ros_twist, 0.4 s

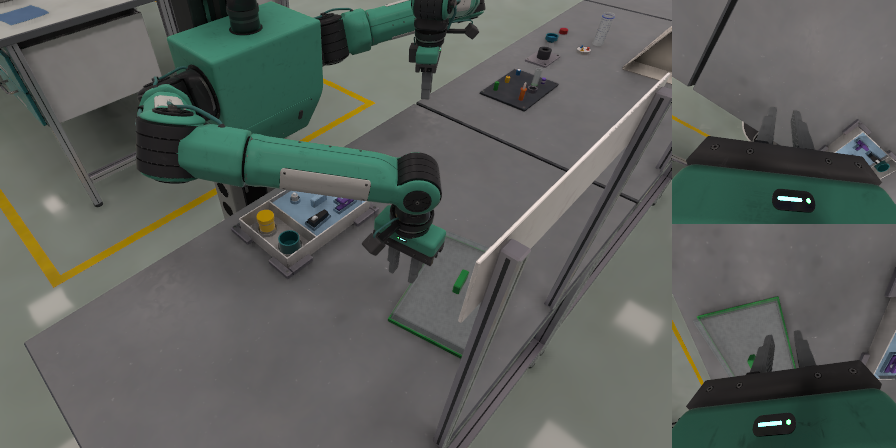R 706 -162 107, -1 0 -100, -98 -18 1, 29. L 418 259 187, 5 2 -100, 51 -86 1, 22. Base. Camera 1002 -592 749, -52 47 -71, 69 72 -3

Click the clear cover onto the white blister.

right_twist: {linear: {x: 0.118, y: 0.182, z: -0.037}, angular: {x: -0.01, y: -0.01, z: 0.06}}
right_gripper: {position: 0.029}
left_twist: {linear: {x: 0.036, y: 0.221, z: -0.001}, angular: {x: -0.04, y: 0.09, z: 0.00}}
left_gripper: {position: 0.022}
cmd_vel: {linear: {x: 0.000, y: 0.000}, angular: {z: 0.000}}
